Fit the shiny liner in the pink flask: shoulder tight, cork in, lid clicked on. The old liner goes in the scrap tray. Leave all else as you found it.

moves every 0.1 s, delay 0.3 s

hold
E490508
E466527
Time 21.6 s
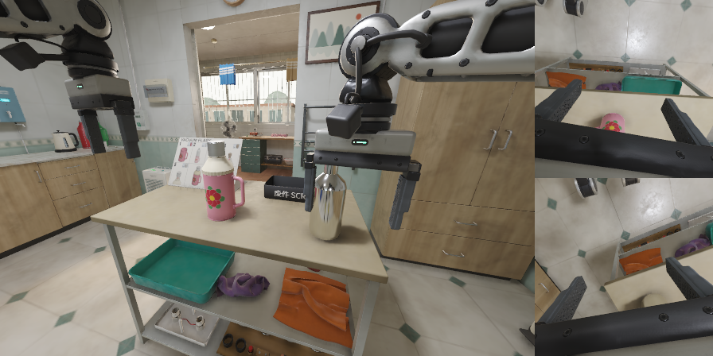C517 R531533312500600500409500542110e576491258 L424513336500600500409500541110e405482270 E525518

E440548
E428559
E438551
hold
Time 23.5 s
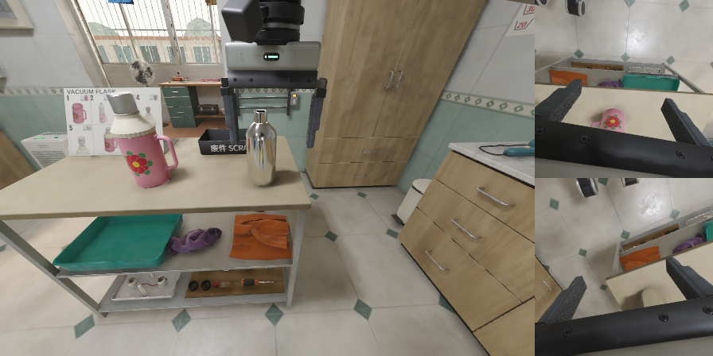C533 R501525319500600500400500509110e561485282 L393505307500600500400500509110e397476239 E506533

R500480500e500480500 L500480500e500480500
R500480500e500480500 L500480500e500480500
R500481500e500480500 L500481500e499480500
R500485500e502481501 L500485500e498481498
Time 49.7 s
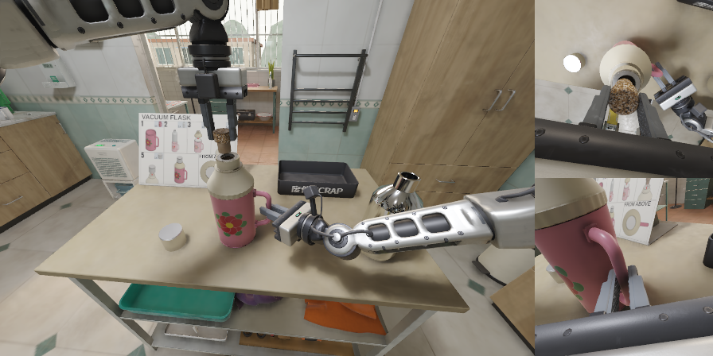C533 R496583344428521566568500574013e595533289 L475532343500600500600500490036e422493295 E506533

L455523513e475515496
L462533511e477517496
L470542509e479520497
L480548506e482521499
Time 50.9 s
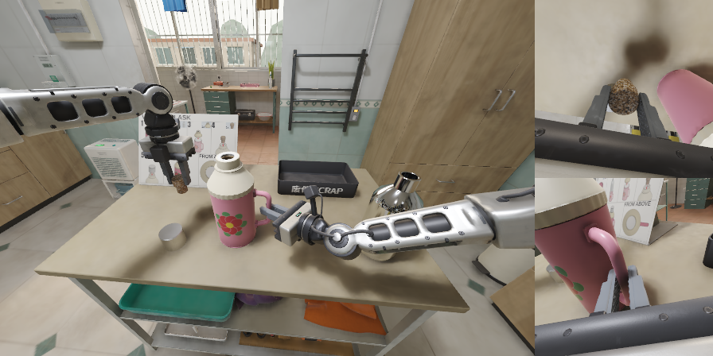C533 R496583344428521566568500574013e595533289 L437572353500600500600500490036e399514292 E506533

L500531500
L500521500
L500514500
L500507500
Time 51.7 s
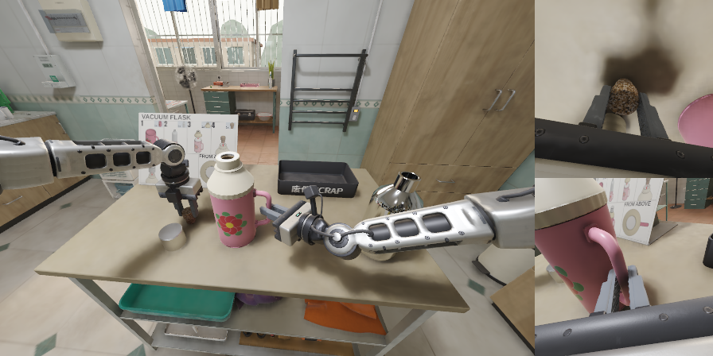C533 R496583344428521566568500574013e595533289 L435601354500600500600500490036e399525294 E506533

hold
hold
L500491500
L500475500
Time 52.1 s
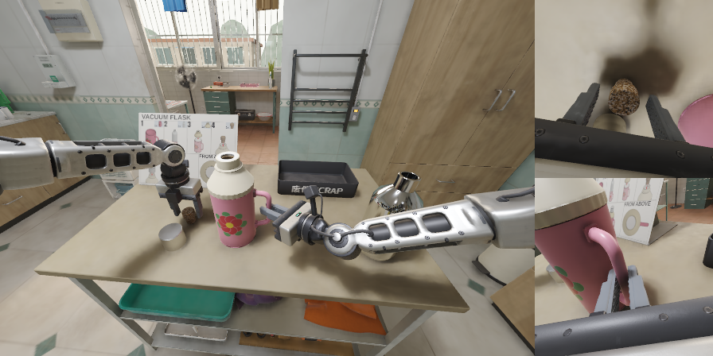C533 R496583344428521566568500574013e595533289 L435601354500600500600500490066e399525295 E506533

L501461500500502500506
L502453499500504500500e499481496
L503450499499506500500e501477495
L504450499499507500500e503478496
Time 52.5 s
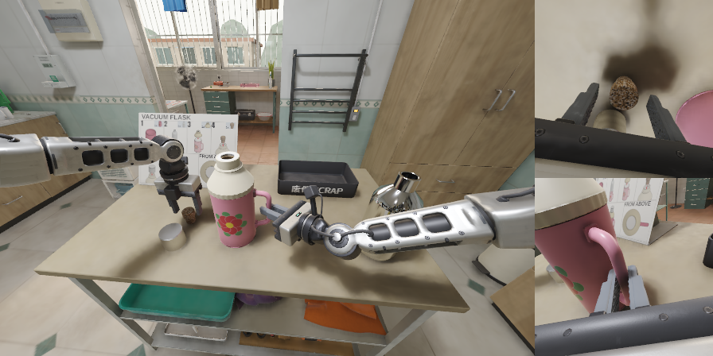C533 R496583344428521566568500574013e595533289 L435596354500600500600500490066e399523294 E506533

L504450499500507500500
L504450499500507500500
L507450498500508500500
L512451496500508500500e511480500
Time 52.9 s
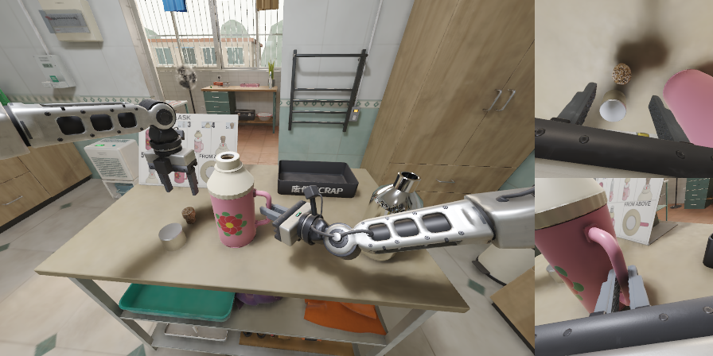C533 R496583344428521566568500574013e595533289 L437575353500600500598500482072e399514292 E506533

L519455494499509500500e515479501
L527461492499510500500e518481503
L536470490500510500500
L542480488500511500500
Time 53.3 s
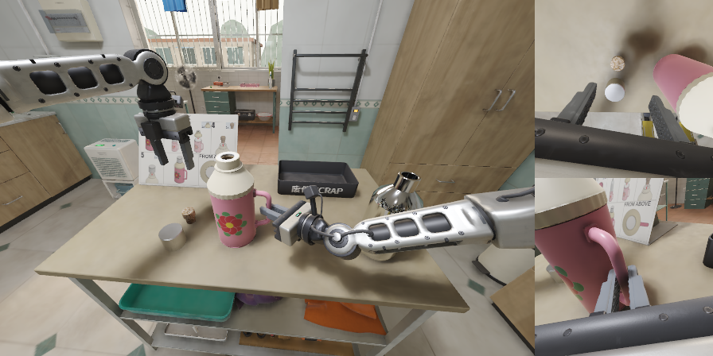C533 R496582344428521566568500574013e595533289 L440552352500600501596500471072e402506291 E506533

L545489487500510500500
L547496486500509500500e524491508
L543500487500508500500e522492506
L534501490500506500500e519495505
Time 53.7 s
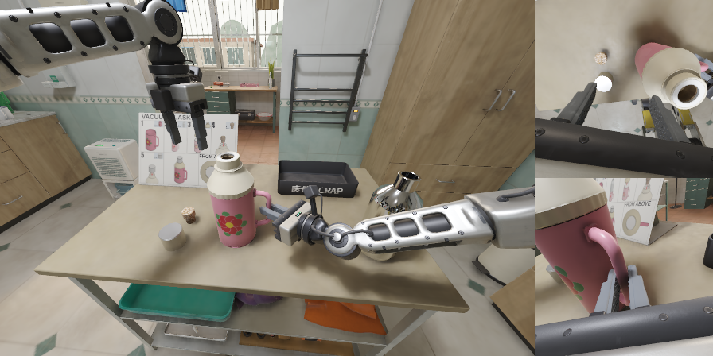C533 R496582344428521566568500574013e595533289 L453539349501600500591500458072e411500294 E506533

L521501494500504500500
L509500498
hold
hold
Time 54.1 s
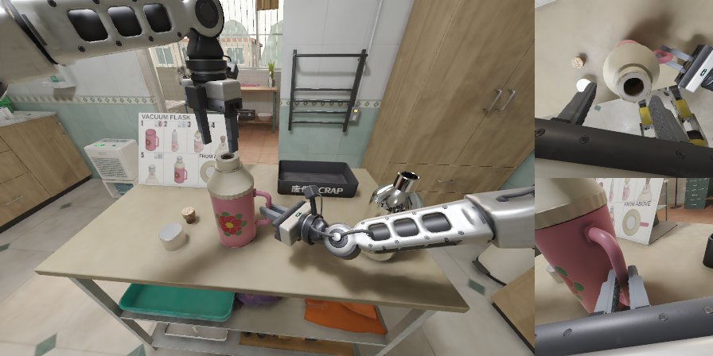C533 R496582344428521566568500574013e595533289 L474537343500600500584500445072e420496297 E506533

L500511500
L499521500
L499523501
L500519501
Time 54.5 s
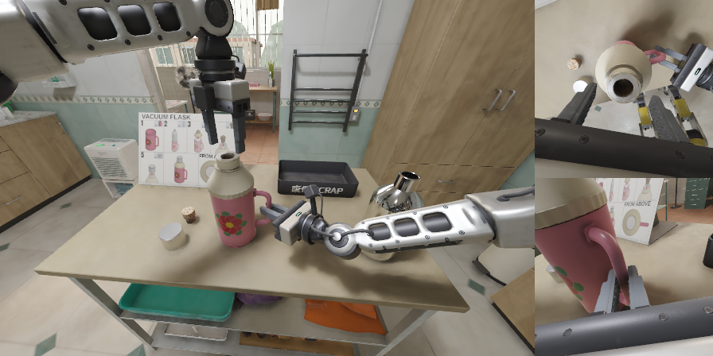C533 R496582344428521566568500574013e595533289 L476537342500600500583500444072e422496297 E506533

L500511500
hold
hold
L500499500500500500468
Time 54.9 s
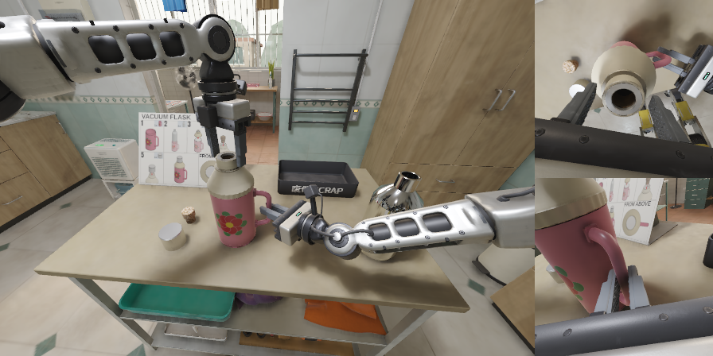C533 R496582344428521566568500574013e595533289 L476545343500600500583500444072e420500298 E506533

hold
hold
hold
L500500500500498500500
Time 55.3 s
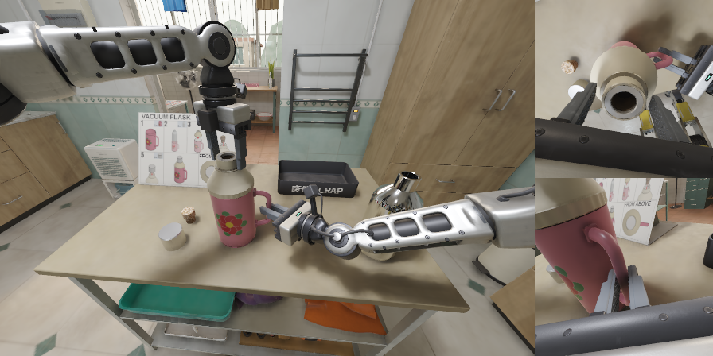C533 R496582344428521566568500574013e595533289 L476547343500600500583500444061e419501299 E506533

L500500500500486500500e500496498
L500500501500472499500
L500500501500457500500e501493497
L500500501500447500500
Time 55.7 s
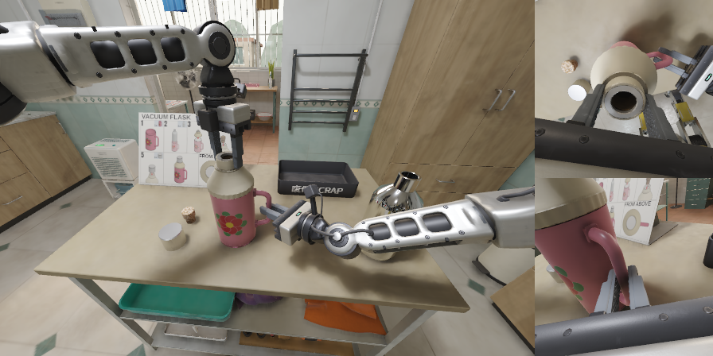C533 R496582344428521566567500574013e595533289 L476547342500600500583500445052e419501298 E506533

L500500501500444500500e502491495
L500500501501445499500
L500500501501446500500e502491495
L500500502501446500500
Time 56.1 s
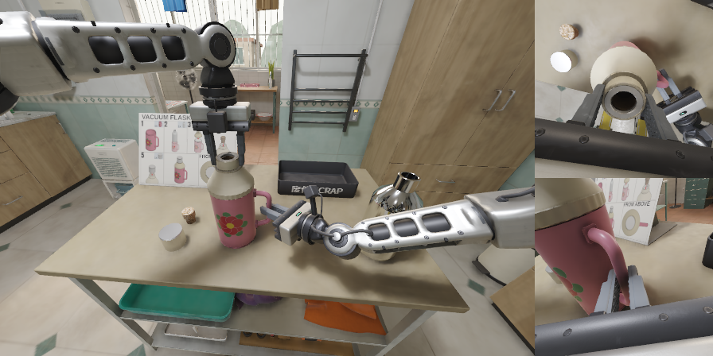C533 R497583344428521566568500573013e595533289 L476547342500600500600500509052e420498298 E506533

L500500502501445500500e503490495
L500500502501445500500
L500500501501446500500e505489494
L500500501501446500500
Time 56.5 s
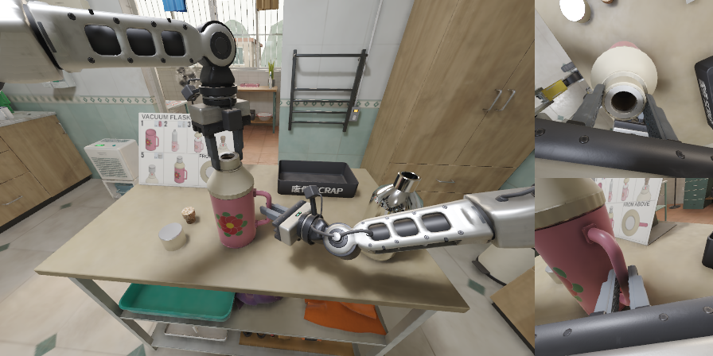C533 R497582344428521567568500573013e595533289 L476547342500600500561500579052e421494296 E506533

L500500502501445500500e506489494
L500500502501445500500e503494497
L500500502501445500500
L500500502501446500500e500500500
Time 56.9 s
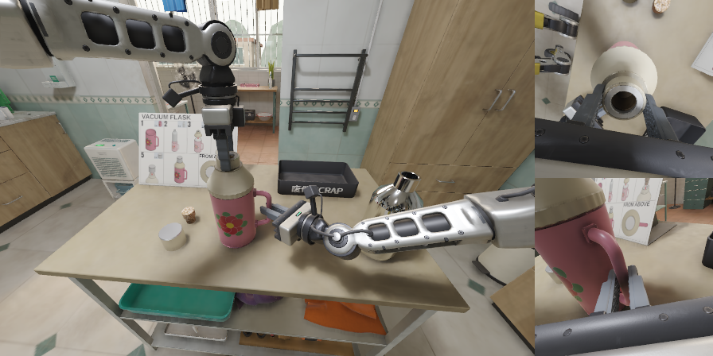C533 R497582344428521567568500573013e595533289 L476547342500600499484501599052e423490294 E506533

L500500501501446501500
L500500501501445501500e499501500
L499500501501445501500
L499500502501446501500e500501501
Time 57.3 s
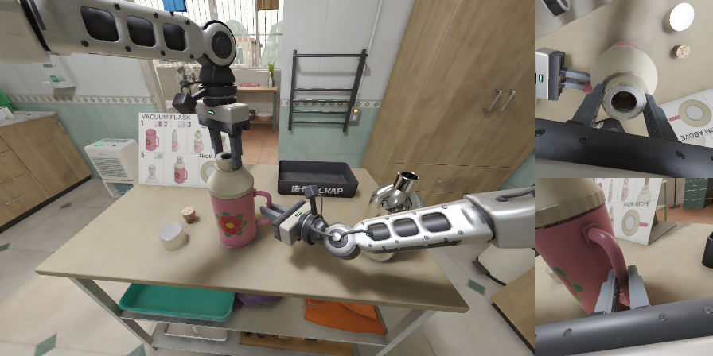C533 R497582344428521567568500573013e595533289 L476547342500600499423501563052e424488293 E506533

L500500501500446501500
L499500501500445501500e501500500
L499500501500445501500
L499500501500446500500e500500500
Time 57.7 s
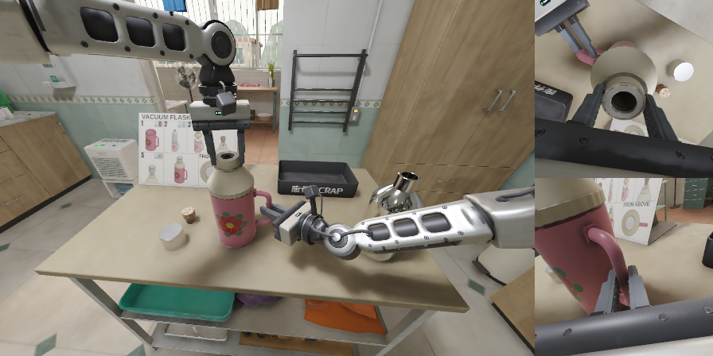C533 R497583344428521567568500573013e595533289 L476547342500600499401500486052e424489293 E506533

L500500501500446501500e499502501
L500500501500446501500
L500500501500446500500
L500500500500450500500
